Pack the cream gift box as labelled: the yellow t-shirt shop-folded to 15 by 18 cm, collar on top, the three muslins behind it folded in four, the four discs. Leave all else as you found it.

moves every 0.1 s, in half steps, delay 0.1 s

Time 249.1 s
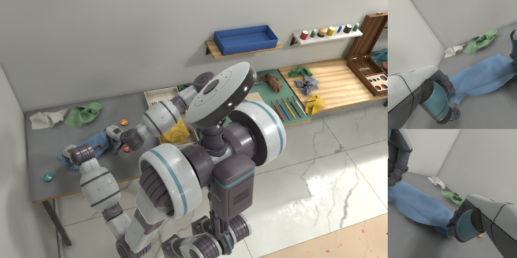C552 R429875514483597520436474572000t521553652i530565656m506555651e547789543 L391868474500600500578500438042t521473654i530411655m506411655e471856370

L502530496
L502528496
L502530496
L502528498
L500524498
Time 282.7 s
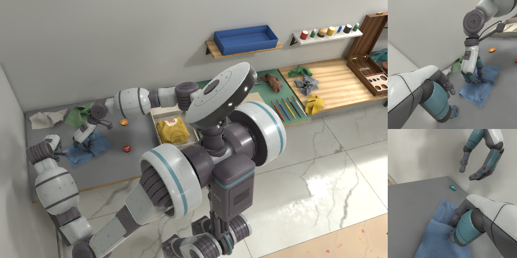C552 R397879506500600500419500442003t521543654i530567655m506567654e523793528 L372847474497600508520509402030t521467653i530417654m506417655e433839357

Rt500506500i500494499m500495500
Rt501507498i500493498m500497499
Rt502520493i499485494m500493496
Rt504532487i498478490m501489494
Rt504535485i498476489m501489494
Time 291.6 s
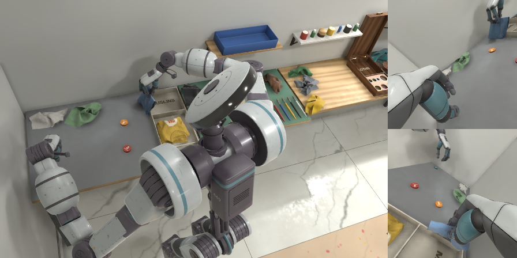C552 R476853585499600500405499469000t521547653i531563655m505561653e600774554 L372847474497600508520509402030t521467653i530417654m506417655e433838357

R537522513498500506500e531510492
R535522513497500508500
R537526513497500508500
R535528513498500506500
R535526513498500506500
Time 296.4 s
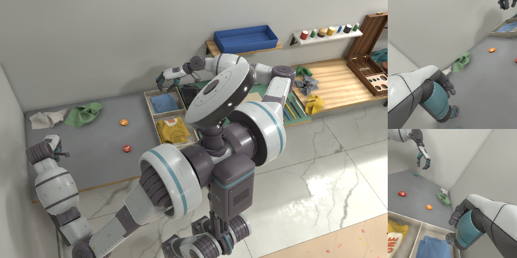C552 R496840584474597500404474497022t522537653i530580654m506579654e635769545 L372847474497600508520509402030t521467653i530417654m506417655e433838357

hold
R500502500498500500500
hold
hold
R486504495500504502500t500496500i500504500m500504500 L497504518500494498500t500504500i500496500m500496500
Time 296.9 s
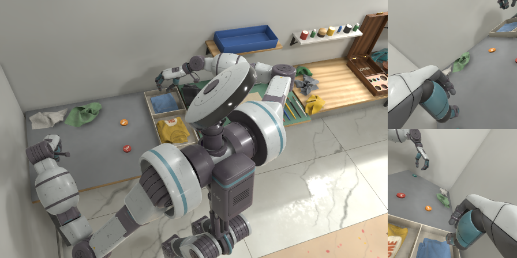C552 R495840584474596500404474498022t522537653i530580654m506579654e635769545 L372847474497600508520509402031t521467653i530417654m506417655e433838357

R469512490502508504500 L495508538498486498500t500506500i500494500m500494500
R447520480502514506500 L491514564498476498500
R433524477501520508500 L486516579498470500500e512520583
R430522473503520508500 L488518585498468500500
R432520473503518508500 L488516583498468500500
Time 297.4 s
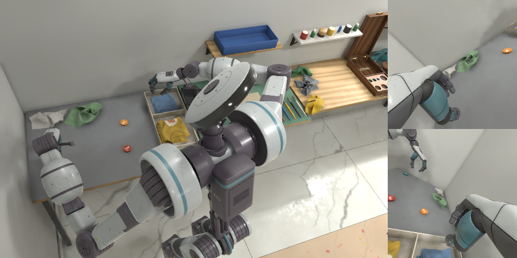C552 R483844580469595504405469510030t521533653i530583654m506583654e629770547 L370851489498600506539506408042t521473653i530411654m506411655e435842373

R432520469503518510500e464560493 L488514581498468500500
R430524469503520510500e465596479 L488518581498468500500
R428526471503522510500 L490518585498468502500
R426524475503522510500 L487518589498466502500
R424524472503524510500 L485516591498464502500
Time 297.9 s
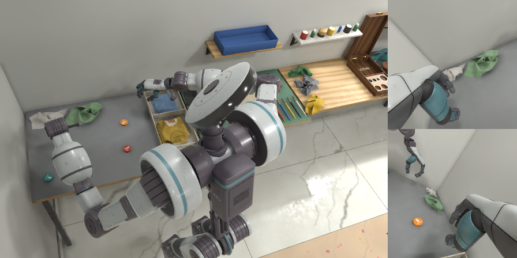C552 R463850572463592512412461526030t521533653i530583654m506583654e619791543 L366855512498600503565504424042t521473653i530411654m506411655e438843396

R426526473503524510500 L485518591498464500500
R426526473505524510500 L487520589498466500500
R426524473505524510500e430610437 L487518591498466500500e498470588
R426526473503524510500 L487520591498466502500e486460579
R426528473503524508500 L483520589498464502500e474450576
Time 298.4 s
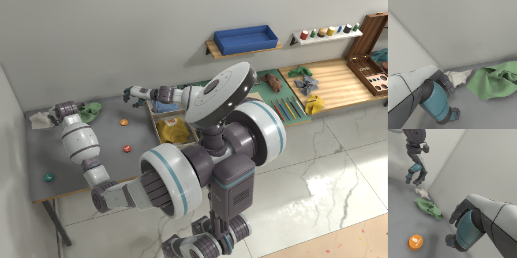C552 R444856566459589522422454542030t521533653i530583654m506583654e602818529 L363860534499600501585501447042t521473653i530411654m506411655e439836420

R434526475503520508500 L488518579498468500500e471450566
R447522478504516506500 L490514559498476500500e468456548
R469512488504510504500 L493508536500486502500e476470526
R486502495504506502500 L497500516
R498500500
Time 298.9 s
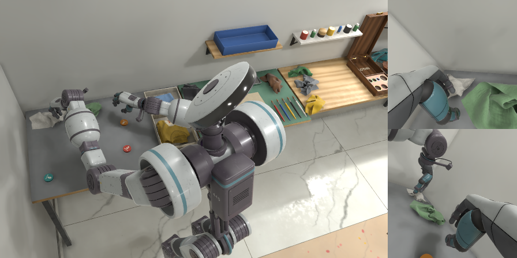C552 R434859563458587527428450548030t521533653i530583654m506583654e590831517 L361862546499600499592501460042t521473653i530411654m506411655e433827431

hold
hold
L498502504502498504500t500498500i500501500m500502500
L498504506503498510500t500495500i500504500m500505500
L497506510507496517500m500505500
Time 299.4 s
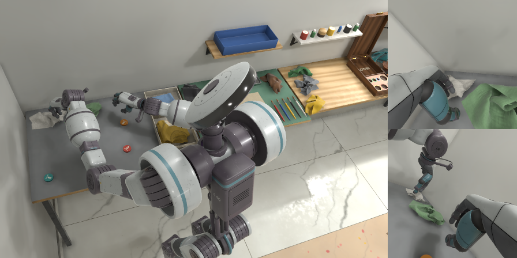C552 R434860563458586528428450548030t521533653i530583654m506583654e589832517 L361863546496600501592504461038t521471653i530412654m506413655e434828430

L497508514509496521500t500496500i500504500m500505500
L497510516508496523500t500496500i500503500m500504500
L497514514508496525500i500503500
L497518510510494525500t500499500i499500500
L497518508510494525500t501493498i500504499m500503499
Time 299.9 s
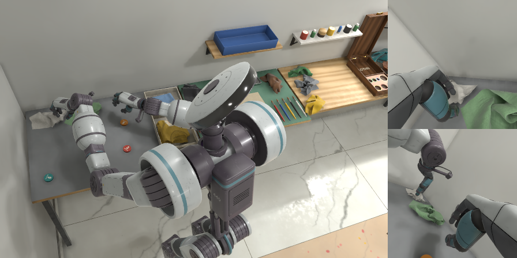C552 R434860563458586528428450548030t521533653i530583654m506583654e589832517 L359865550477597507591524465028t521466653i530417654m506419655e438831428

L500518506510494525500t500499500i500502500m500499500e501510482
L502520504508496525500t500498500i500501500m500501500e488504477
L500522500507496519500t500495499i500502499m500502499e489504481
L502522500505498512500t500502501i500498501m500499500
L500522500i500499501
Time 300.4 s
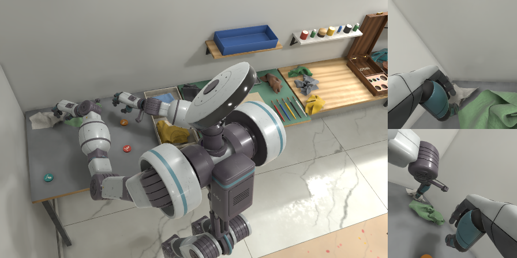C552 R434860562458586528428450548030t521533653i530583654m506583654e589832517 L358870551460591513586542471021t522461652i530420654m506421654e437833425

L500524500
L500522500i500501500
L500518500
L500510500
hold
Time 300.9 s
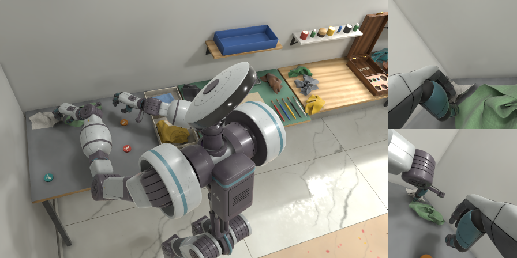C552 R434860563458586528428450548030t521533653i530583654m506583654e589832517 L358875551460591513586542471026t522465654i530419655m506419654e438834425

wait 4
L500502500
hold
hold
L500504500
hold
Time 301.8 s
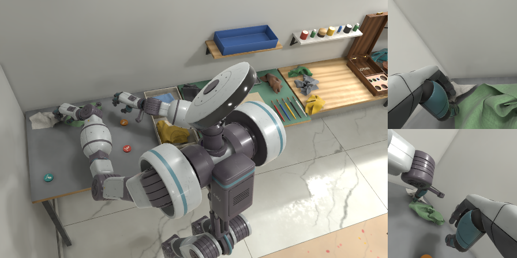C552 R434860562458586528428450548030t521533653i530583654m506583654e589832517 L359875551460591513586542471026t522464653i530419655m506419654e439834425

Lt500501499
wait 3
Lt499501501
L498502500t499502501
R500500500 L498504500
L498506500
hold
hold
L502506494
L507506488500500498500
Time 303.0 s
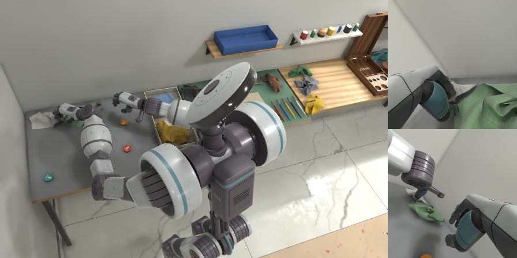C552 R434860562458586528428450548030t521533653i530583654m506583654e589832517 L359875551460591513586542471025t521464653i530419655m506419654e439834425

L513506483498500496500
L518504479496500494500t499505501
L516504479497500492500t499506502
L509504483495500488500
L505506486493500481500t499507502
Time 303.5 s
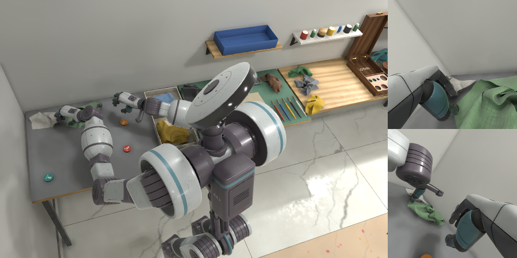C552 R434860562458586528428450548030t521533653i530583654m506583654e589832517 L362875546466593511588536470024t522463653i530419655m506419654e439836421

L503508490492500475500
L501508490490500473500t499507501
L501510492488500471500
L501510492490500471500t498508500
L498512494490500473500
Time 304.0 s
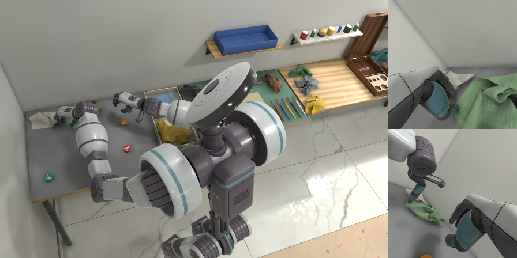C552 R434860562458586528428450548030t521533653i530583654m506583654e589832517 L364877544489599504594511468027t521466653i530419655m506419654e437833425

L498510496492500477500
L498510500493500483500
hold
L500506500498500496500t500503501
Lt501502501
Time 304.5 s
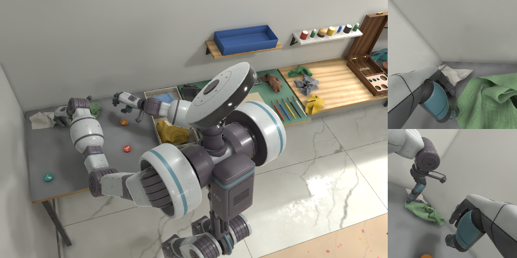C552 R434860562458586528428450548030t521533653i530583654m506583654e589832517 L364877544499600500595501468030t520468653i530419655m506419654e435830429

Lt501496499i500503499m500501499
Lt502491498i500505499m500503499
Lt502490498i500505499
L500500500
L502494500500498500500t500504501i500496501m500498501
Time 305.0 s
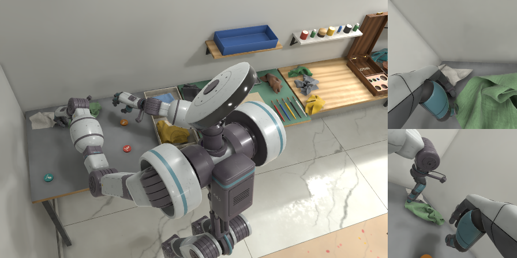C552 R434860563458586528428450548030t521533653i530583654m506583654e589832517 L364878543500600500595500468017t522459652i530424653m506421653e436830429

L504490500500496500500i500494501e496496500
L506490500500490502500i500495501
L506496498500486502500i500499500
L510502499500484500500e503498508
L510502499500484500500e496494506
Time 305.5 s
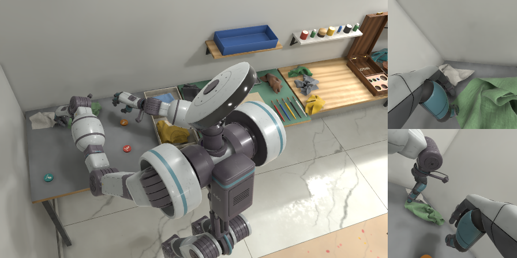C552 R434860562458586528428450548030t521533653i530583654m506583654e589832517 L366876543499600500597501477026t522465653i530419654m506419654e436830430

L508500499500484500500e492490505
L506506498500488500500e496494506
L504510498500492500500
L502512500
hold
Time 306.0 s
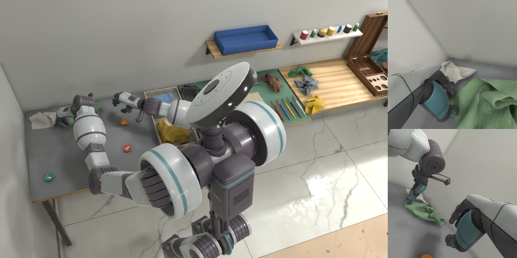C552 R434860562458586528428450548030t521533653i530583654m506583654e589832517 L367877543499600500599501486026t521465653i530419654m506419654e435829430

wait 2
L498504500t500499500i500501500m500501500
L496504500t500496500i500504500m500505500
hold
L494504500i500504500m500505500
Lt500496500i500504500m500505500
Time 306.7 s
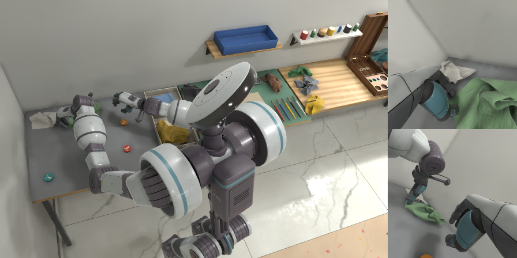C552 R434860562458586528428450548030t521533653i530583654m506583654e589832517 L366877543499600500599501486019t521463653i530423654m506424654e435828431

L494504500i500504500m500505500
L494504500t500496500i500504500m500505500
L494504502t500495500i500505500m500505500
L494504502t500495500i500505500m500505500
L494504502t500495500i500505500m500505500
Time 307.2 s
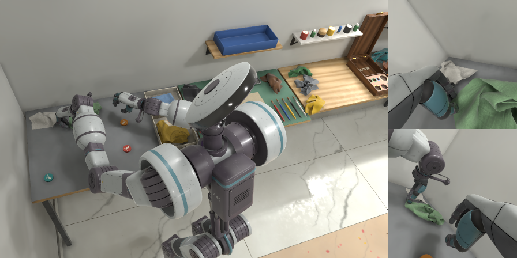C552 R434860562458586528428450548030t521533653i530583654m506583654e589832517 L366877544500600500599500486008t521459653i530430655m506432655e435828431

Lt500494500i500505500m500505500
Lt500494500i500505500m500505500
Lt500494500i500506500m500504500
Lt500493499i500506499
L498506498t500492499
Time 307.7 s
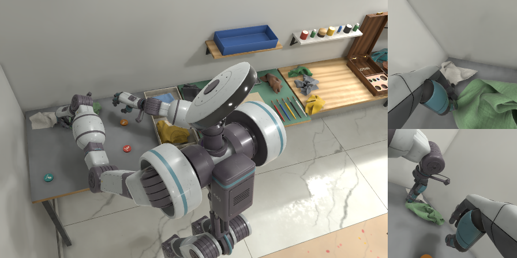C552 R434860562458586528428450548030t521533653i530583654m506583654e589832517 L365877544499600500599501486000t521454654i530435655m506438655e435828431

Lt500491499
Lt501490497i499506498m500503498
Lt502478492i499514494m501507496
Lt504468486i498522491m501511494
L498502500498504500500t504465484i498523489m501512494
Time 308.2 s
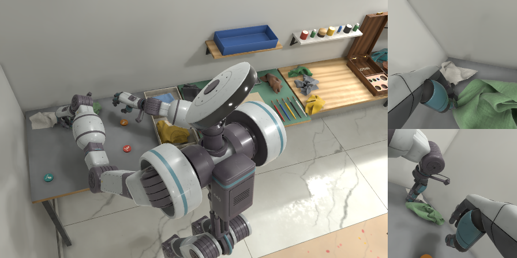C552 R434860562458586528428450548030t521533653i530583654m506583654e589832517 L365877543499600500599501486000t521449654i531440654m506438655e435828431

L498496500498506500500
L498488500500510500500
L500478500502514500500t505469486
L502474500500518500500
L500474500500518500500
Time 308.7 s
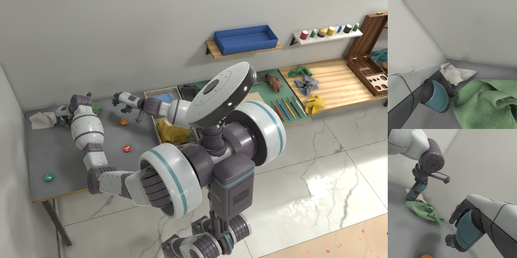C552 R434859563458586528428450548030t521533653i530583654m506583654e589832517 L365874543499600500597501476000t520448653i531439654m504440654e433828429

L500480500500514500500
L498486500500510500500
hold
hold
L500500500
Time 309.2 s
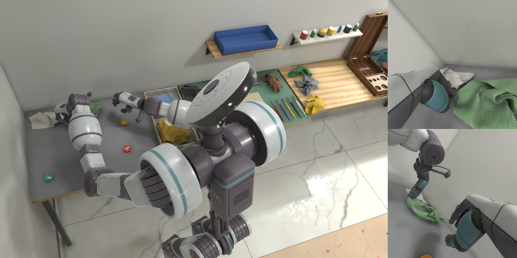C552 R434860563458586528428450548030t521533653i530583654m506583654e589832517 L365870544499600500595501469000t520448653i531439654m504440654e431828427

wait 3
L500500498500508500500
L500500498500516500500
L498498498500524500500
L496496498500530498500
L496496498500534498500
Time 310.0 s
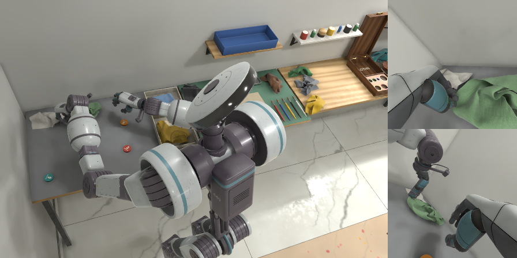C552 R434860563458586528428450548030t521533653i530583654m506583654e589832517 L365870543499600499591501457000t520448653i531439654m504440654e429828423

L496498496500534498500
L496498496500534498500e472492470
L496496496502534498500m503510494
L496496498502534500500
L498496498500534498500i497521490
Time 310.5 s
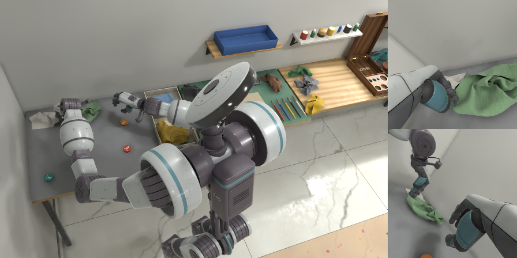C552 R434860563458586528428450548030t521533653i530583654m506583654e589832517 L364869543499600500574500433000t521448653i532439654m505440655e423826416

L496496498500534498500
L496496498500534498500
L496498496500534498500
L496496498500536498500
L494494496500534498500t502502501i500498500m499495501
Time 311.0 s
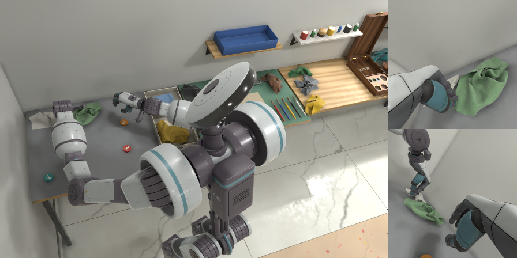C552 R434860563458586528428450548030t521533653i530583654m506583654e589832517 L363868542499600499551500414000t520447653i530438655m507441654e417822413

L496496498502534498500
L498498498502528498500
L498498498500520500500t502496499i499503499m500499500
L498498498500510500500t502495498i499504498m500501499
Lt502497499i500503499m500501499
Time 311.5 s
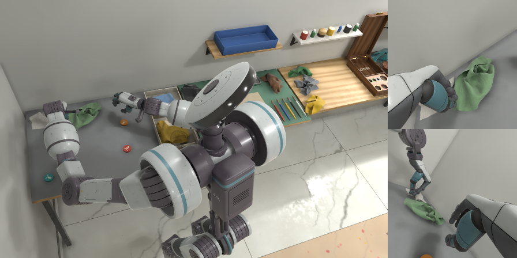C552 R434860563458586528428450548030t521533653i530583654m506583654e589832517 L362867541499600500529500404000t520448653i530435655m506436655e414819412

L500500500t502500500i500501500m500500499
Lt502499500i500501500
hold
hold
Li500501499
Re505482520
